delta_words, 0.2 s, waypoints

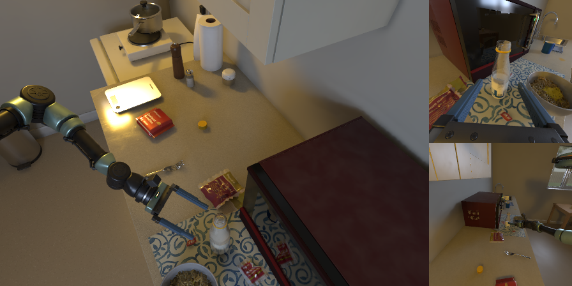R -56 712 297, 86 37 -36, -39 1 -92, 80. Camera 833, -1 78 62, 100 1 0

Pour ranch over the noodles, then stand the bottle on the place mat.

R left 15 up 15 away 6 tipaway 0
